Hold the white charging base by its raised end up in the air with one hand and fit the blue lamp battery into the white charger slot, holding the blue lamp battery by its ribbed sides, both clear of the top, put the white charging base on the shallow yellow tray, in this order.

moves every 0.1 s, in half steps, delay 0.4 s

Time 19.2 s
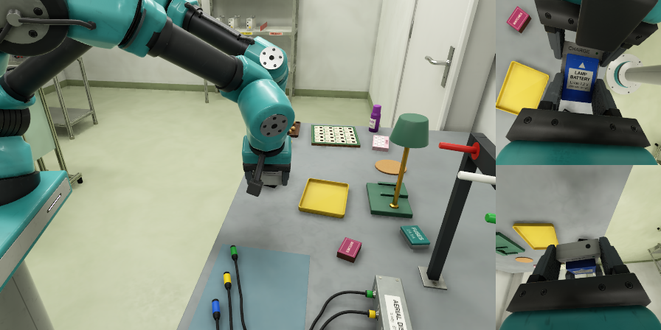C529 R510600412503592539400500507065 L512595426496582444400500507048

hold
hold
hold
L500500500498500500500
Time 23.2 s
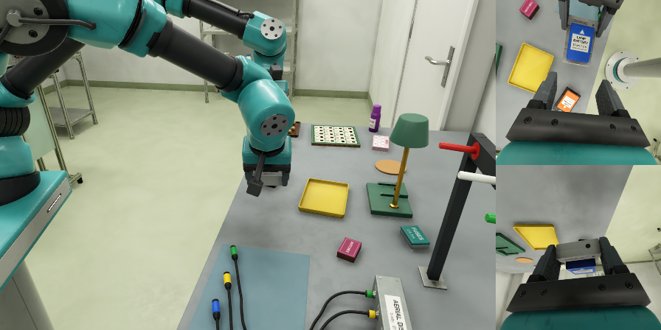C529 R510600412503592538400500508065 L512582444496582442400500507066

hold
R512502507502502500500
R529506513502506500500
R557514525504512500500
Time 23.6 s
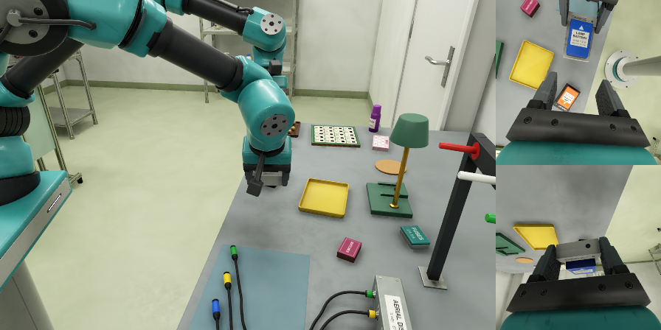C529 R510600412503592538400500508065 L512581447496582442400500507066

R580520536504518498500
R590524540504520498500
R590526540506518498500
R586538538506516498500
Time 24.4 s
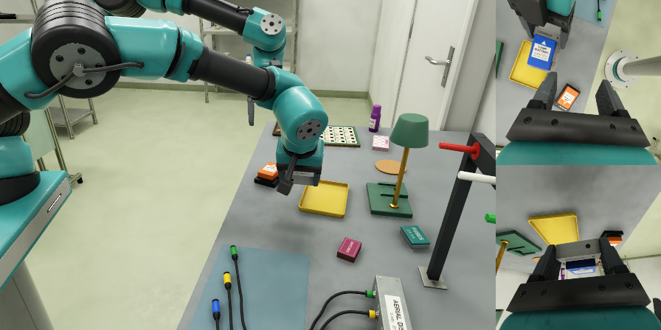C529 R532606422509591541403499523065 L512581447496582442400500507066

R510526502
R504510500
hold
hold
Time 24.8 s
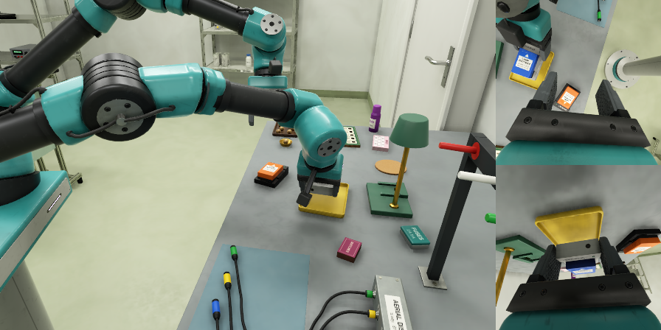C529 R544617427513590541404500530065 L512581447496582442400500507066

hold
hold
R500502500
R502506500
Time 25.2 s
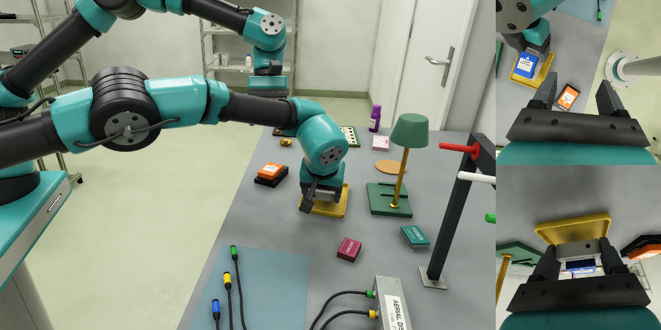C529 R545621428513590541405501530065 L512581447496582442400500507066

R502510500
R502510500
R502508500
R502510500
R502510502500500502500
R500510502
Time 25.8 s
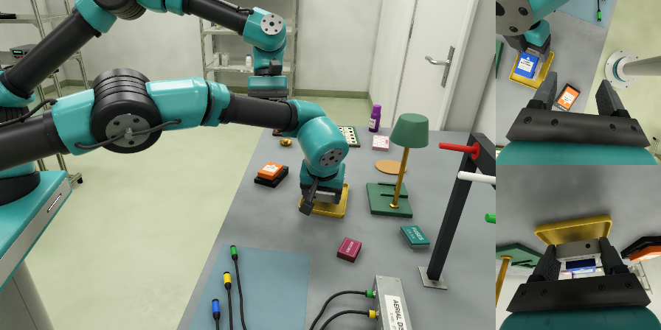C529 R545622428513590541404500530065 L512581447496582442400500507066

R500510500
R500508498
R500510500
R500510500
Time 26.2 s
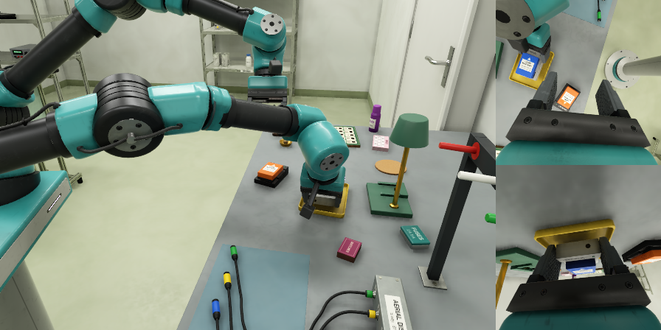C529 R546624428513590541405500530065 L512581447496582442400500507066

R500510500
R500498500
hold
hold
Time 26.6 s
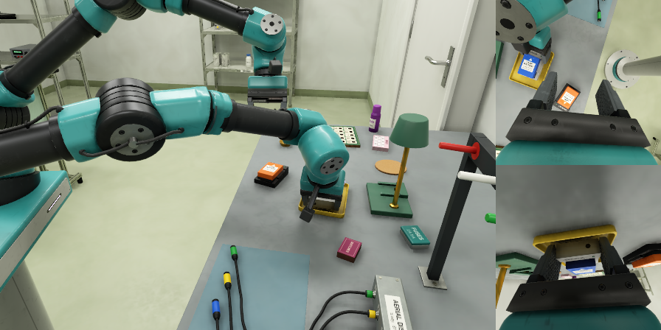C529 R545627428512590541405500530065 L512581447496582442400500507066

hold
hold
hold
R500500500500500500510
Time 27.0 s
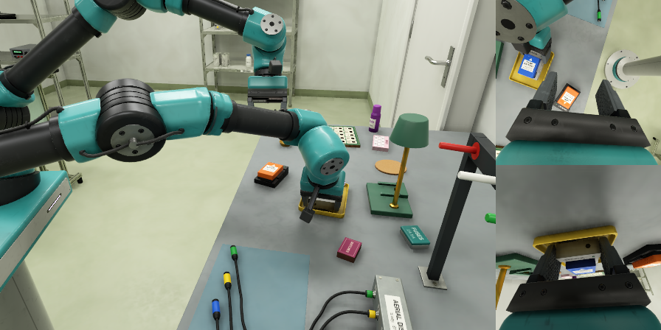C529 R545627428512590541405500530065 L512581447496582442400500507066

hold
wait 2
R500498500
R500486500
R500468498
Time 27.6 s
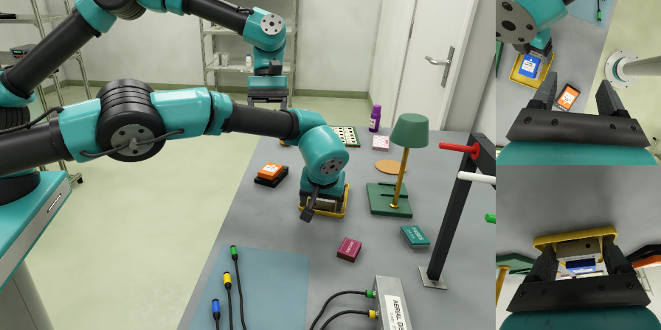C529 R546627428512591541405500530075 L512581447496582442400500507066

R498442496
R496422492
R497416488
R495420484
R495434484
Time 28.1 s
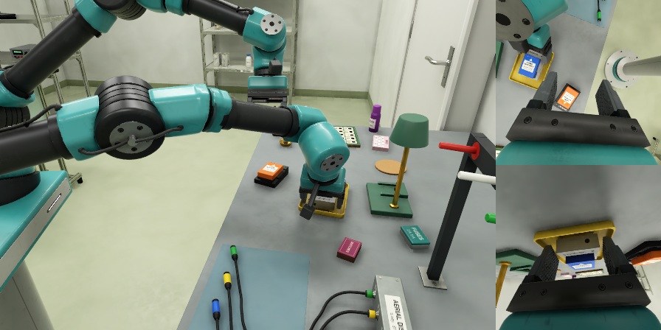C529 R545624428512590541404500530075 L512581447496582442400500507066

R495450486
R496468490
R498480494
hold
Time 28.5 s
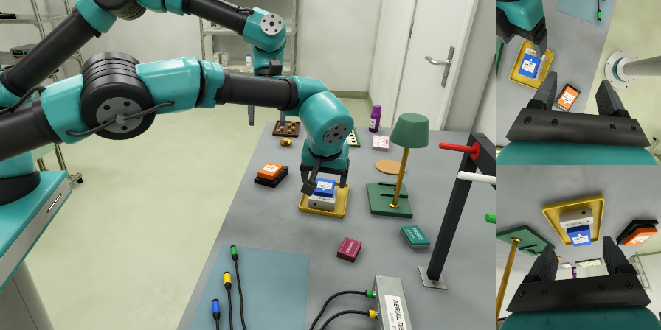C529 R545607425512590541405500530075 L512581447496582442400500507066

R500498500
hold
hold
hold
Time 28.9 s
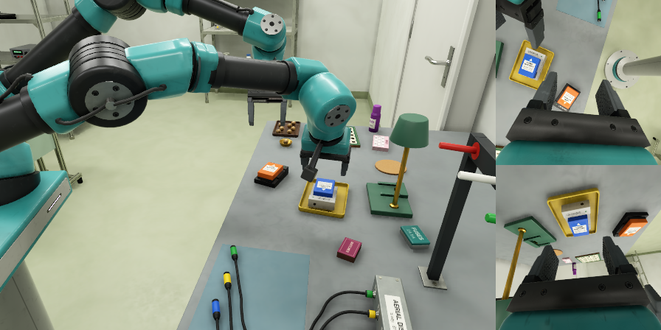C529 R544599423512590541405500530075 L512581447496582442400500507066

hold
hold
hold
hold
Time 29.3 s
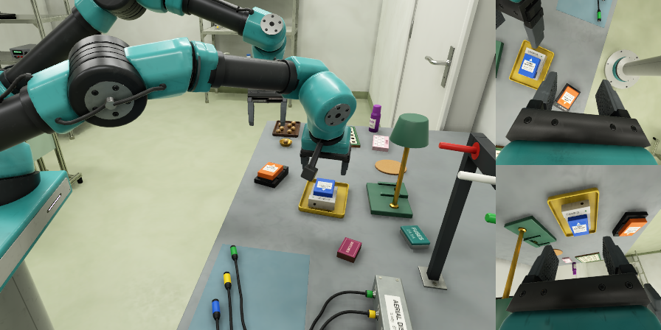C529 R544598423512590541405500530075 L512581447496582442400500507066

hold
hold
hold
hold
